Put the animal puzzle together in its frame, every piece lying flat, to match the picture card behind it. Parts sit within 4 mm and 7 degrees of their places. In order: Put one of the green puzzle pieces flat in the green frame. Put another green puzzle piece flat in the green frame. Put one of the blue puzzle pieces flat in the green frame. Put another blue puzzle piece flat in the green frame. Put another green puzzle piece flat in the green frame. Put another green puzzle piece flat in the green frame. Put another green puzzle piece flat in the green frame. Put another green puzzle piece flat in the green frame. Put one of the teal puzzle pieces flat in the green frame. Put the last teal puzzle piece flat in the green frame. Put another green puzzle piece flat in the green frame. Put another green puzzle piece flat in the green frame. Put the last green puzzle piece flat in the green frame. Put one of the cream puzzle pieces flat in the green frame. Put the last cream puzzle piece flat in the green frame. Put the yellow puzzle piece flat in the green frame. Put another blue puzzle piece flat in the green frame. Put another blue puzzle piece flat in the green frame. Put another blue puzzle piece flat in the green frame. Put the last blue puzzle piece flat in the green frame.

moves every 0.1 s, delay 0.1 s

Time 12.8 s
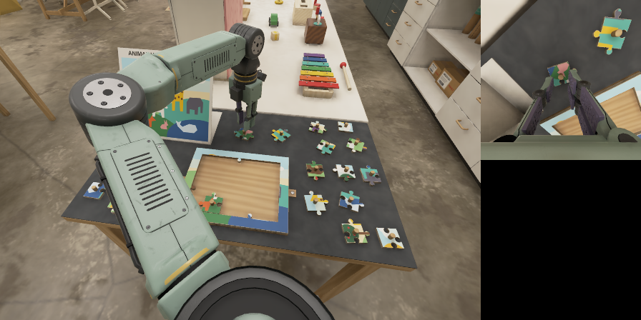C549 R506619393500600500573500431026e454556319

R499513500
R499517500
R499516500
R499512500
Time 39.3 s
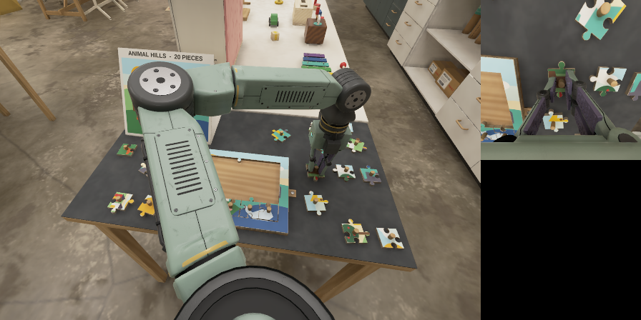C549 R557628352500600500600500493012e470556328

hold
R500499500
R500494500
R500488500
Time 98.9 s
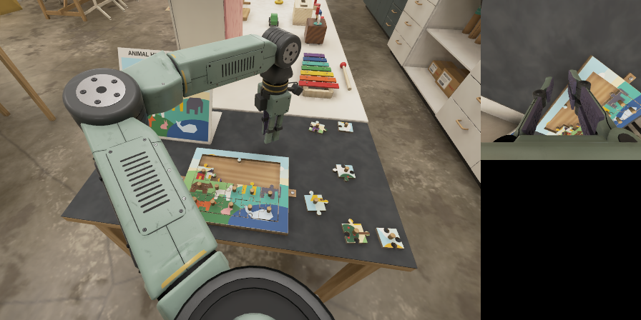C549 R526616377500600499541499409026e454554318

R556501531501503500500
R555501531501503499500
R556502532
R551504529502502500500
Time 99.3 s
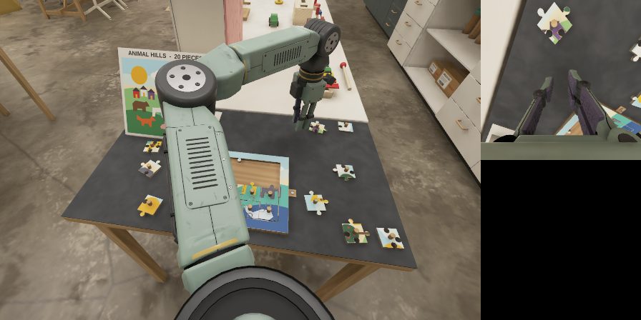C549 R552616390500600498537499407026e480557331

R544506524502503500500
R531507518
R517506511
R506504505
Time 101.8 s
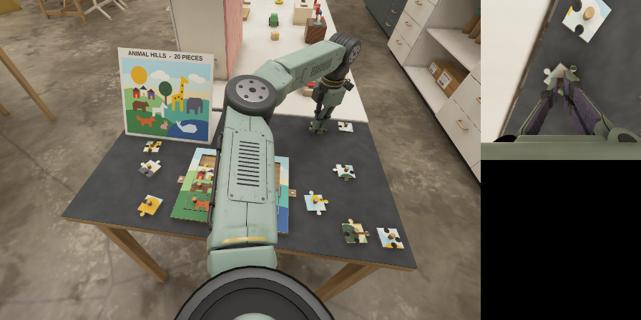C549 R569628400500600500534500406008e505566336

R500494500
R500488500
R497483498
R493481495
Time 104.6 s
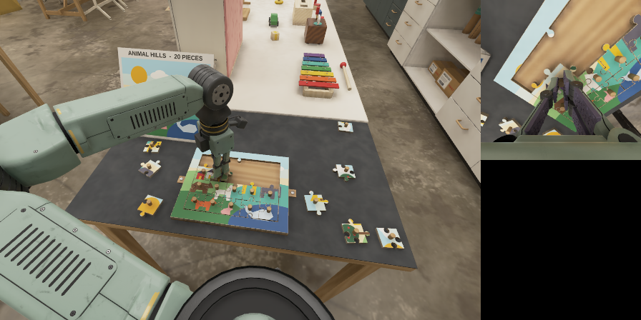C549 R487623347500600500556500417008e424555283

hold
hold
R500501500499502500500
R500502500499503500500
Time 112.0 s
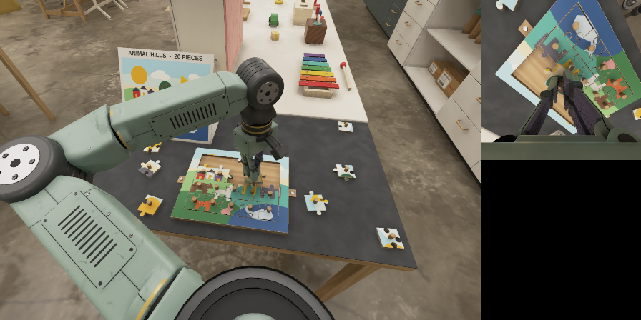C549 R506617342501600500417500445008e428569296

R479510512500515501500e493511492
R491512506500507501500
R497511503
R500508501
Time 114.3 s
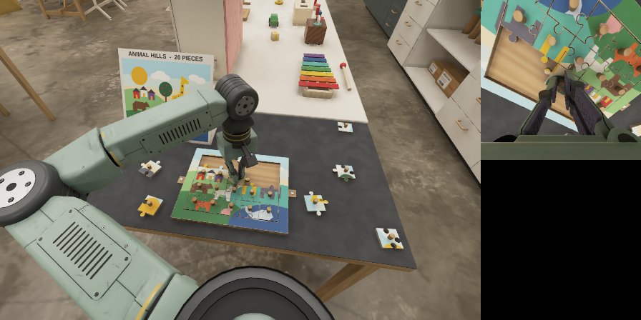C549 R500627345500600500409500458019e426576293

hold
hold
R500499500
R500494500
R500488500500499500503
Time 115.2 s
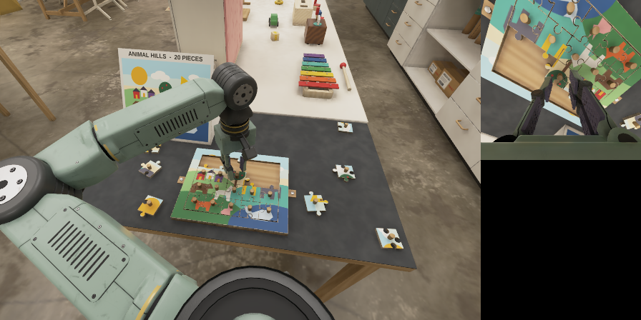C549 R498620346500600500410500456031e426572293

R456493519500484500500
R448498523500482500503
R444500524500481500500
R442500525500480501503
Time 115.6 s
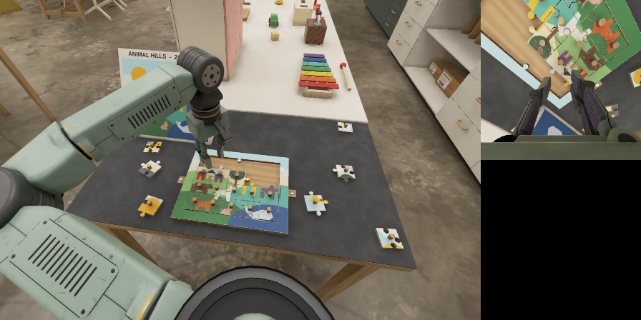C549 R480617354501600500423500437037e422571286

R444500525500481501500
R444500525500481501500
R444502524501480501500
R445503524501481501500
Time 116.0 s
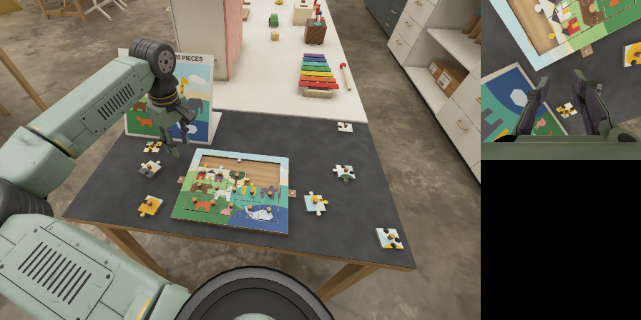C549 R455616365501600499445500417040e421570283

R452504521501484501500
R462506517501487501503
R476506511501491501500
R489505506500495501500
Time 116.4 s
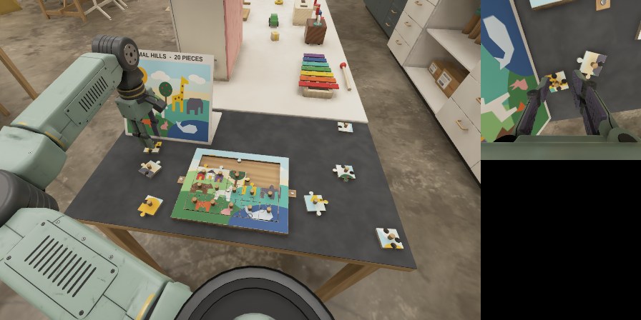C549 R434618374501600500467500406040e422570286

R497503503
hold
hold
hold
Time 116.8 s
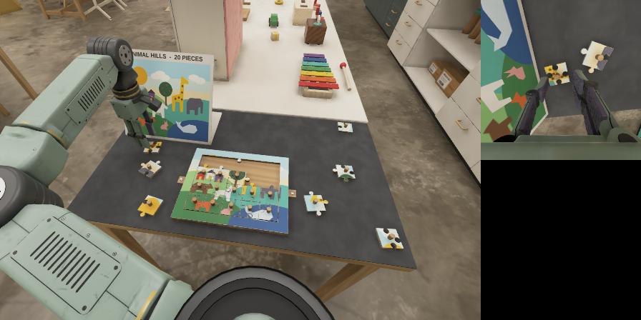C549 R430620376500600499471500404043e423571287

hold
R499506501
R499512501
R500516501
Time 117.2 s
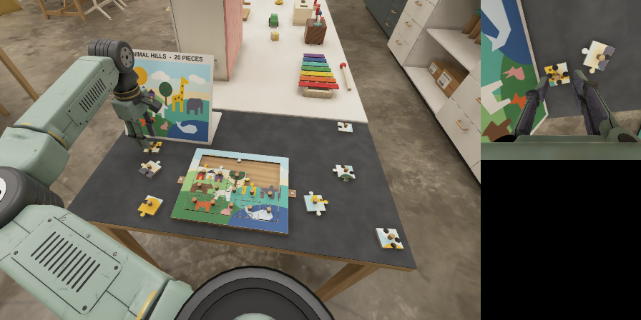C549 R430621376500600500471500404043e423571287

R500516500
R500513500
R500508500501500500460
R500504500501500500460
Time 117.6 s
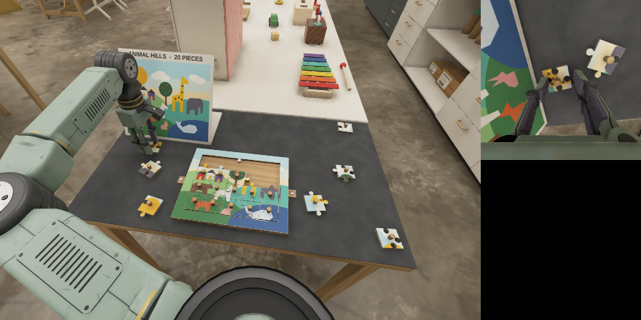C549 R430627376500600500471500404043e422574287

R499501500500500500460
R499500500500500500464
hold
hold
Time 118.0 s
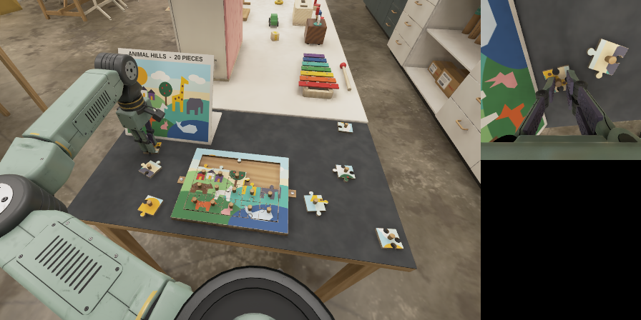C549 R430628376500600500471500404015e422575286

hold
hold
R500499500
R500494500
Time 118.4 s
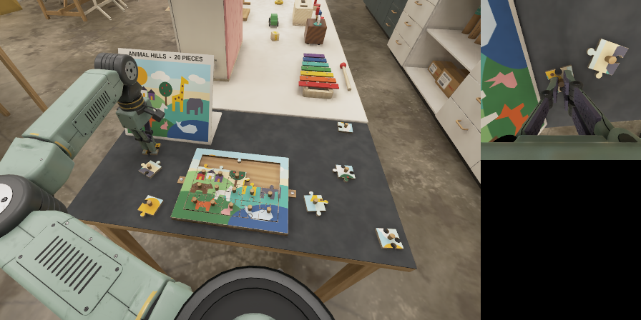C549 R430628376500600500471500404008e422575286

R501488500
R502483499500498500500
R505481498500494500500
R514482495499486500500e501494500
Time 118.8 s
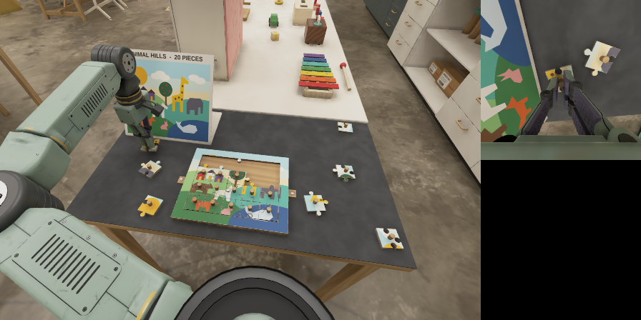C549 R431622376500600501474501404008e422573286

R522485491499476500500
R530491488500468500500
R535494485500462500500
R538498484500459500500
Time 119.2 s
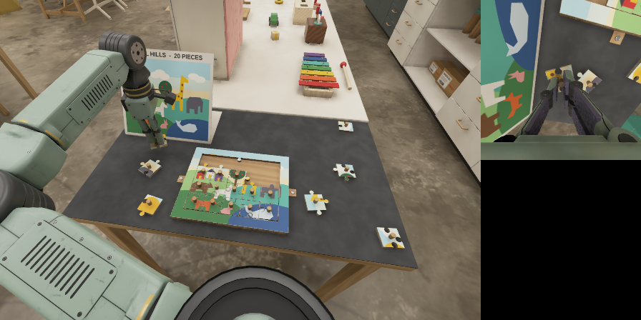C549 R442616371499600500513501401008e422569285

R539500484500458499500
R540501484500458499500
R539500484499458499500
R539500484499458499500
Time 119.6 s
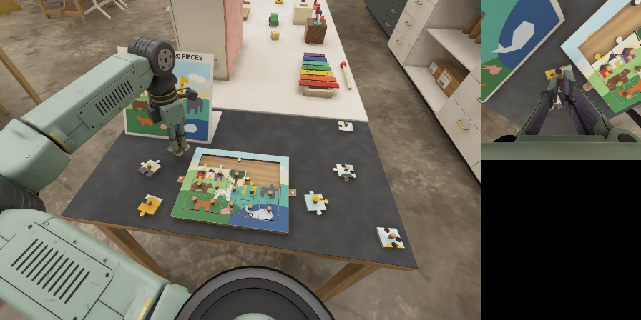C549 R459616364499600501569501428008e421566282

R539500485500457499500
R538501485500458499500e503494505
R538500485500458499500
R539500485500458499500
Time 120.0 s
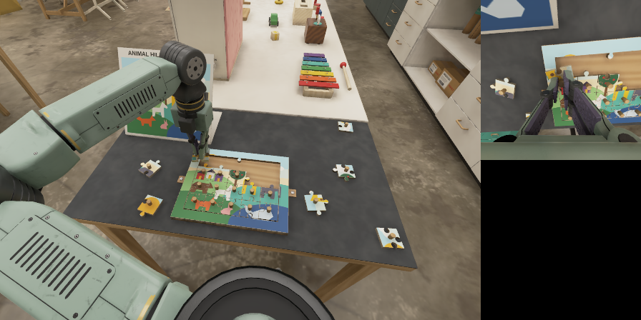C549 R475616357500600500599500484008e423563284

R539500484500458500500
R539500484500458500500
R538500484500459499500
R537501484500458499500
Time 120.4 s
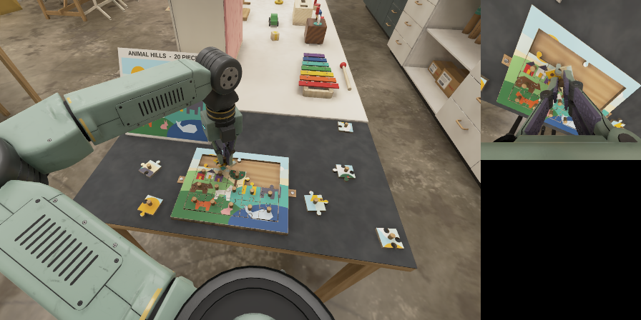C549 R493616350499600501589501546008e426556288

R537502485500459499500
R532505487499465499500
R526507490499471499500e509501515
R517509494500481499500e503514513
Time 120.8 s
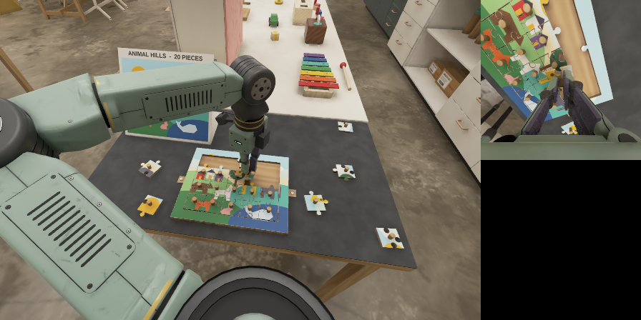C549 R507618344499600500550500586008e432548293

R508511497500491500500e499515508
R502510499500497500500e499510504
R500509500
R500505500
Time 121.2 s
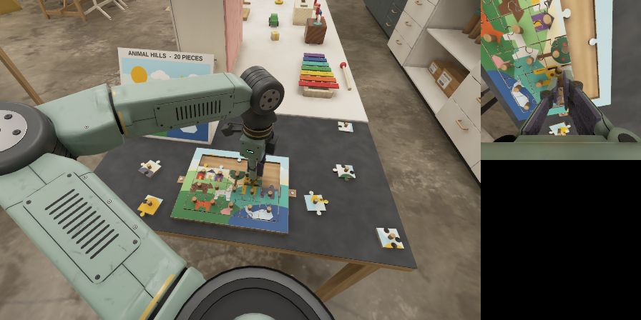C549 R511622342500600500539500592008e433554297

hold
R500500500
hold
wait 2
R500501501500501500500
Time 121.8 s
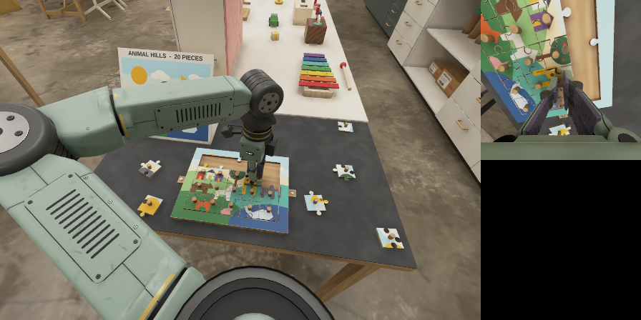C549 R511623342500600500539500592008e433554297

R500502501
R501504501500501500500
R500505500
R500506500
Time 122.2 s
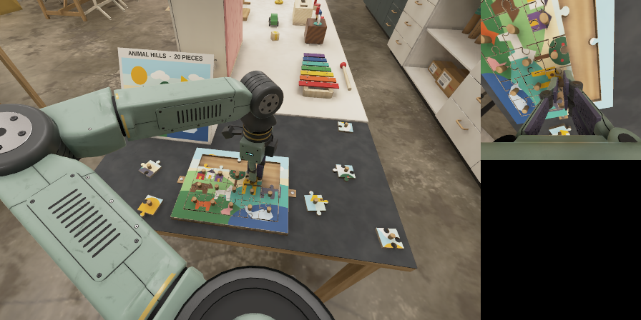C549 R511624343500600500540500592008e433555298

R500506500
R500505500
hold
hold
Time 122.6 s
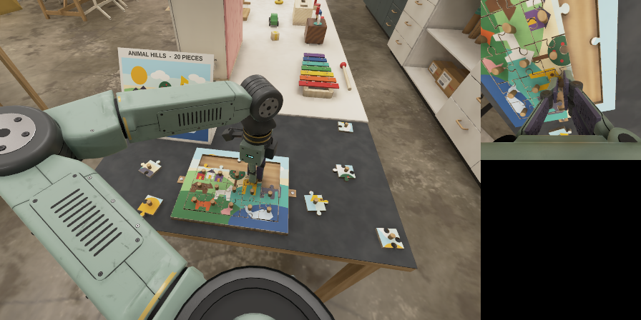C549 R511626343500600500540500592008e433556298

hold
R499500500500500500518
hold
R500500500
hold
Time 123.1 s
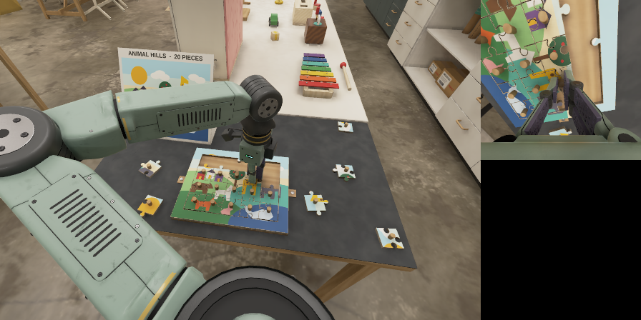C549 R511626343500600500540500592011e433556298

hold
hold
R500499500
R500494500
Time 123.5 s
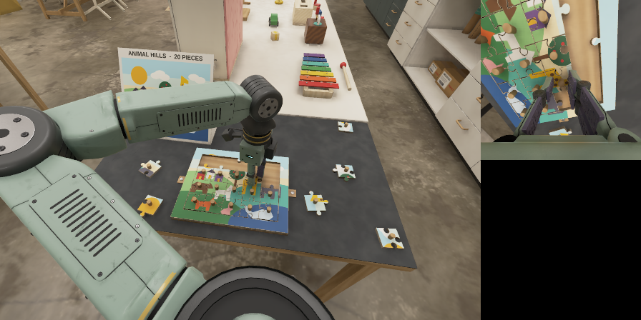C549 R511626343500600500540500592026e433556298

R499489500
R497484501500502500500
R492482502500505500500
R478484503500512500500
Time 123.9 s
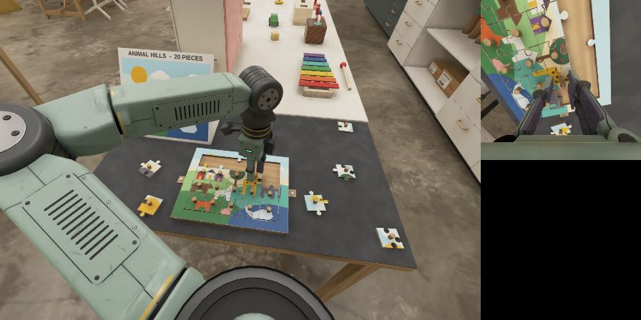C549 R510621343500600500542500591026e433554297

R464487505500519500500
R451493507500527500500
R442498509500532500500e478521468
R437500510500534500500
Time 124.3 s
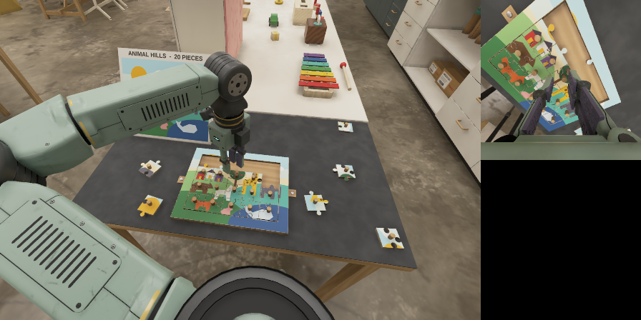C549 R492616346500600500569500572026e426556287

R436500510500535501500
R436500510500536501500
R438501510500535501500
R438502510500535501500
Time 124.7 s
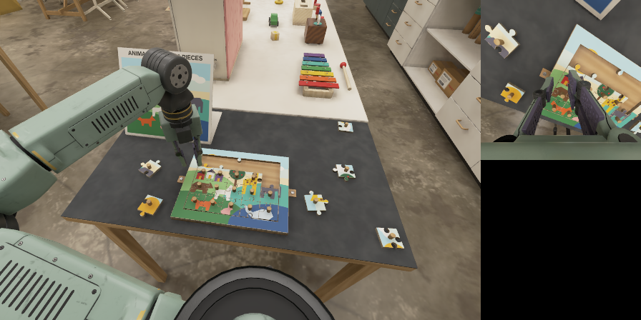C549 R464616350501600500596499526026e419564274

R440503509500533501500
R448505508501529501500
R458506506501524501500
R473506505500515501500
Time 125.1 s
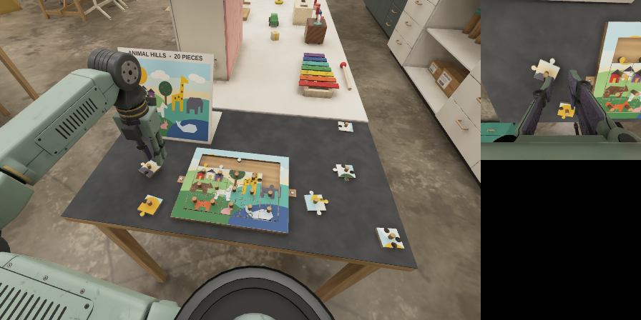C549 R440617354501600500598499480026e416569268

R487504503500507501500
R496502501501503501500
R499501500
hold
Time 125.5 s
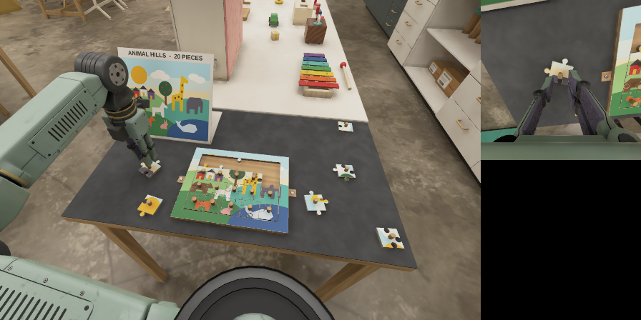C549 R435619355500600500595500470026e416570267

hold
hold
R499506501
R499512501
R499516501499500500500
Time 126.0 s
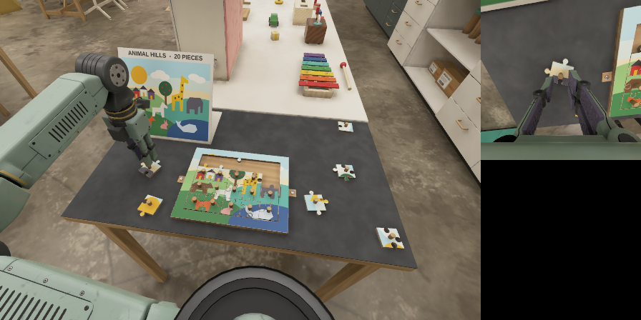C549 R434620355500600501595500470026e416571267

R499516501
R499513500
R500509500500500500474
R500504500
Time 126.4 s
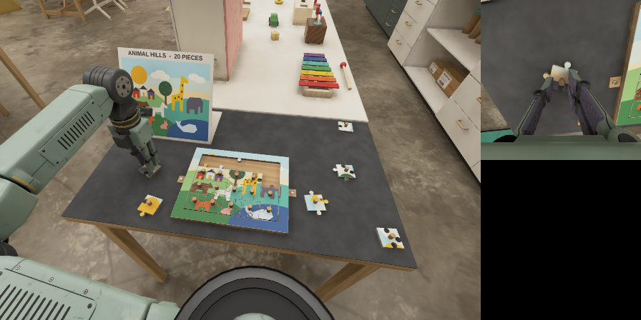C549 R434626355500600500595500470026e416574267

R500501500
hold
hold
hold
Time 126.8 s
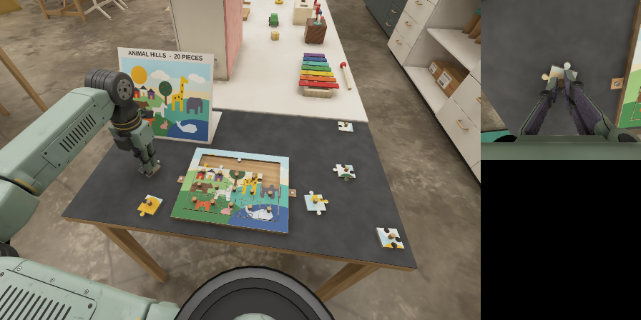C549 R434627355500600500595500470009e416574267

hold
hold
R500499500
R500494500
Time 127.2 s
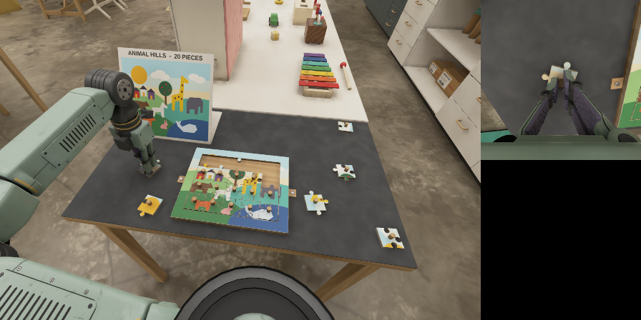C549 R434627355500600500595500470008e416574267

R501488500
R503483500
R508482499500499500500
R521482497500497500500
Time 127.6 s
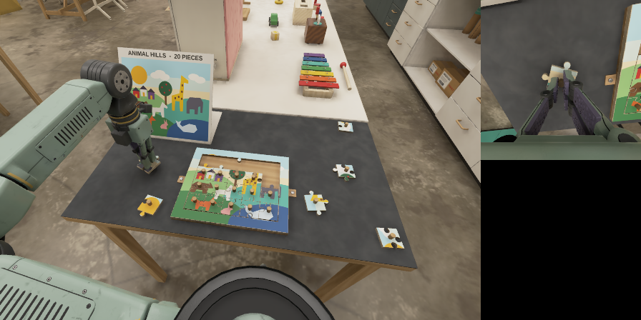C549 R435622355500600500595500470008e416572268

R536485495500495500500e502494506
R548491493500493500500
R558495492500492500500
R562498491500492500500
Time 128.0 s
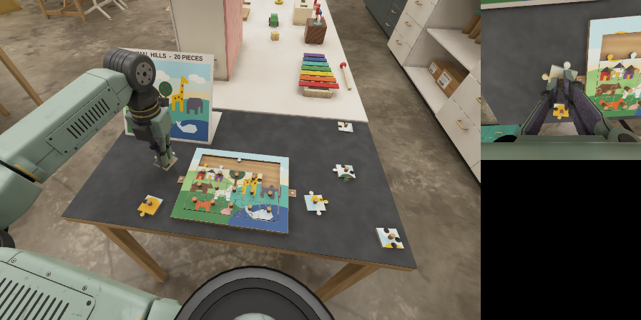C549 R452617352499600500598501479008e417569270

R561499491500492499500
R561500490499491498500
R561501491499491499500
R563501491500492499500
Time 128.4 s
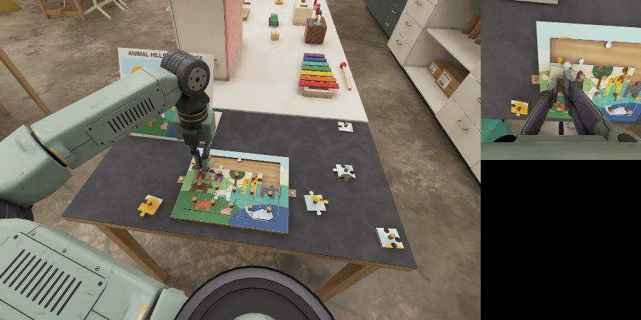C549 R480616348500600500600500492008e420565279

R561500491500492499500e518495535
R562501491500491499500
R559503491500492500500
R551505492500493500500
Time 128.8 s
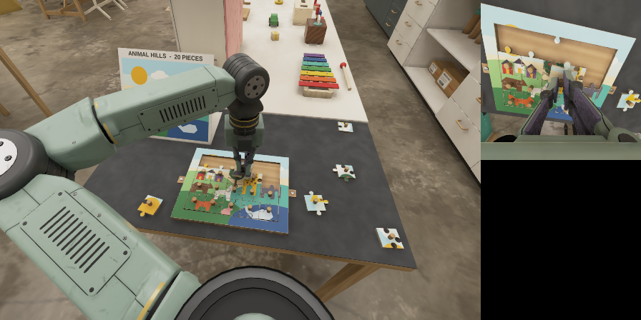C549 R507617344499600500600501504008e429561294

R541506494500494499500
R526509497
R513511499500498499500
R504511500
